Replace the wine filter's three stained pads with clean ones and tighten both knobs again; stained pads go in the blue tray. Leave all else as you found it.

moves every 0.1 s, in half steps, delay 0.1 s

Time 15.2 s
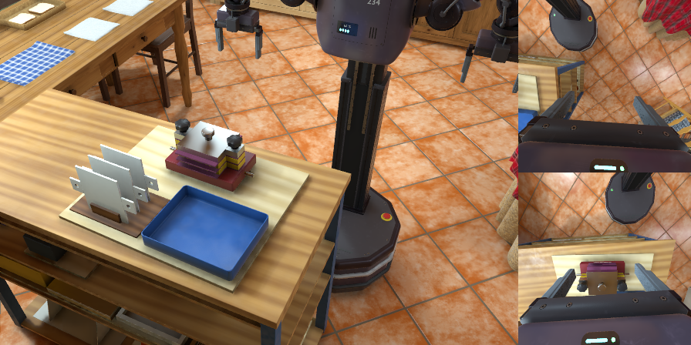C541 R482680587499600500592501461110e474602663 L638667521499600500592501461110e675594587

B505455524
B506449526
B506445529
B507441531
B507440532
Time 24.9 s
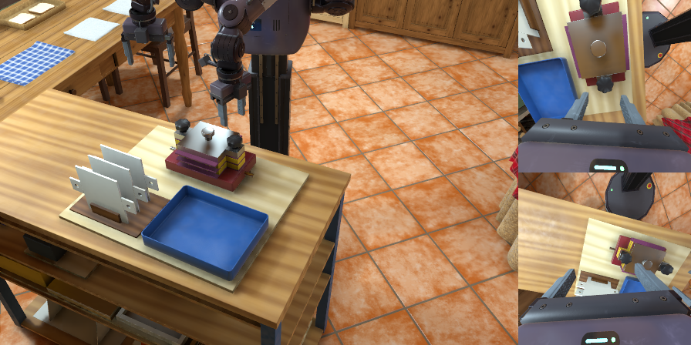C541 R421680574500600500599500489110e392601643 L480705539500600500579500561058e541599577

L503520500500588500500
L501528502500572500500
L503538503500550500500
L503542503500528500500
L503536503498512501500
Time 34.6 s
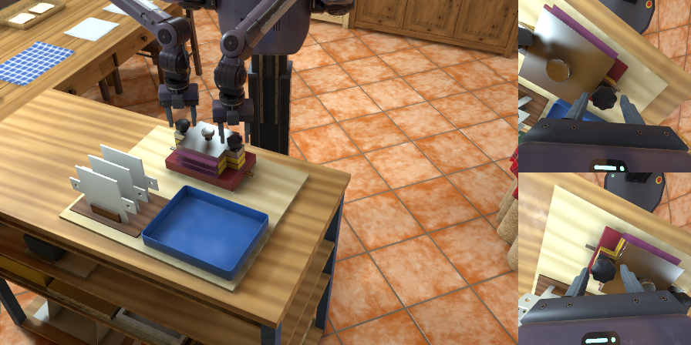C541 R440725560500600500600500505057e387628602 L480725539500600500600500505058e535608571

R501510502 L501512504
R503504503
hold
hold
R501498502500500500474 L503498500500500500473
hold
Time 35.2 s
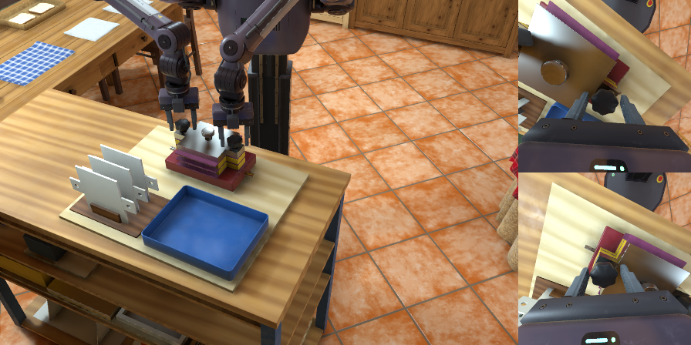C541 R440727560500600500600500505057e387628601 L480727539500600500600500505058e534609570

hold
hold
hold
hold
hold
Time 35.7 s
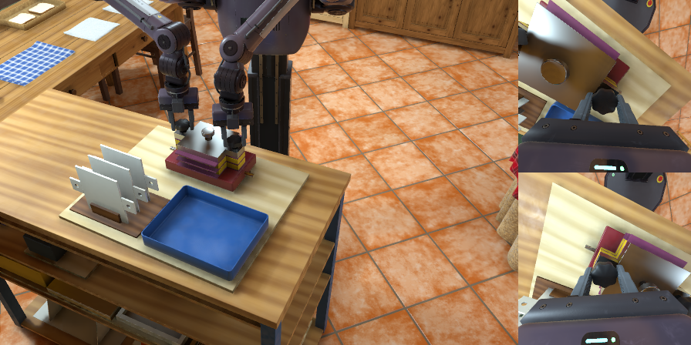C541 R440727560500600500600500505042e387628601 L480727539500600500600500505042e534609570

hold
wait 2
R504498502500454500500 L503498503500454500500e520524477
R504498502500408500500 L503498503500406500500
R504498502500392500500 L503498503501390502500
R504498502500390500500e497508497 L503498503501390502500
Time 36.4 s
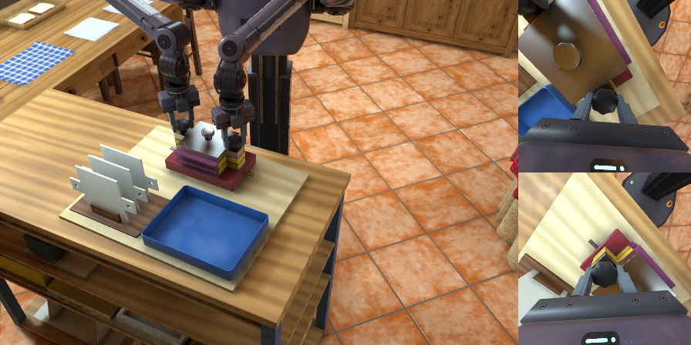C541 R440727560500600500583500556042e387628602 L480727539500600500583500556042e539614565

R504498502500390500500 L503498503500390500500
R504498502500390500500e505494496 L501498502498390501500
R504498502500390500500 L501498502498390501500
R504498502500392500500e500504497 L501498502498390501500
R504498502500392500500 L501498502498392501500
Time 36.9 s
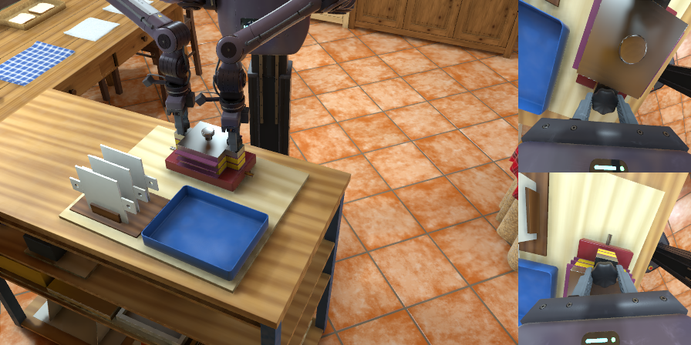C541 R440727560500600499493501600042e387628602 L480727539500600500492500600042e545623559

R504498502500390500500 L501498502498392501500
R504498502500390500500 L501498502498390501500
R504498502500390500500e501504494 L501498502498390501500e504524492
R504498502501390502500 L501498502498392501500
R503498500501390502500 L503498500500392500500
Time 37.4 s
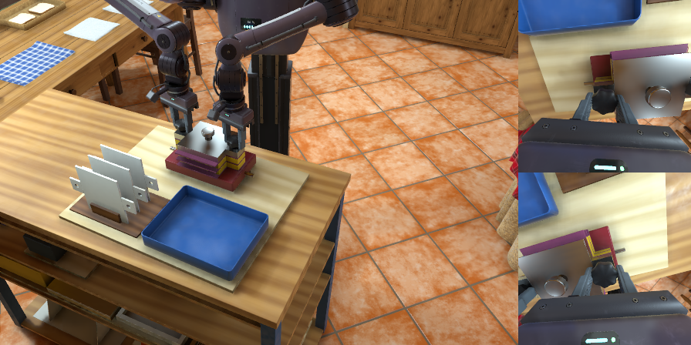C541 R440727560500600500410501544042e387628602 L480727540500600500410500544042e548630556

R503498500501392502500 L503498500500390500500e501520494
R504498502501392502500e503504495 L503498500500390500500e494504499
R504498502501390502500 L503498500500390500500e496502501
R506498501500390500500 L503498500500390500500e491498502
R506498501500390500500 L503498500500390500500e493500501
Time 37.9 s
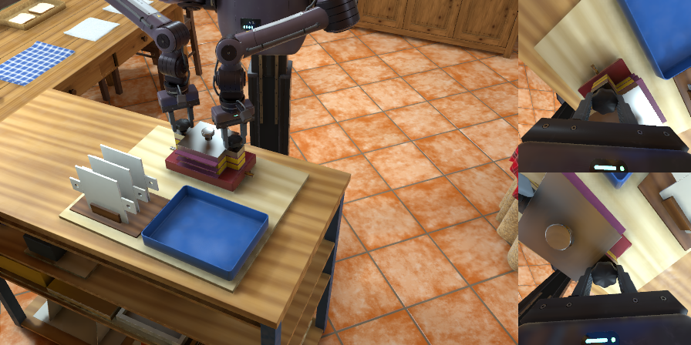C541 R440727560501600500417500445042e387627602 L480727539500600500417500444042e549633555

R506498501500390500500e502502493 L503498500500390500500e493500501
R506498501500390500500e496512495 L503498500500392500500e491498502
R506498501500390500500 L504498502500390500500e493502501
R506498501500390500500 L504498502500390500500e494506499
R506498501500392500500e502502496 L504498502500392500500e494506499
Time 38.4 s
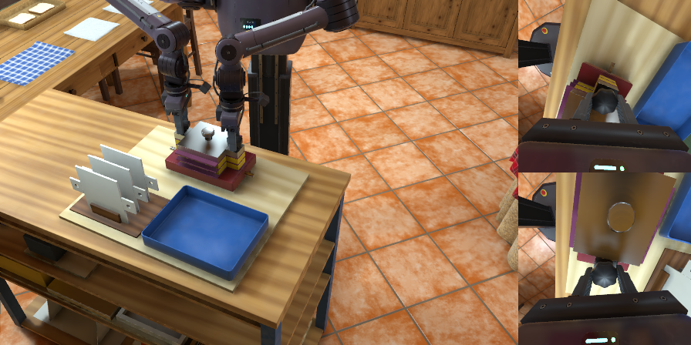C541 R439727560500600500496500400042e387627601 L479727539500600500496500400042e549632555

R506498501500400500500 L504498502500400500500e491498502
R506498501500414500500e500506497 L504498502500414500500e494498499
R506498501500448500500 L504498502500448500500
R504498502500482500500
hold
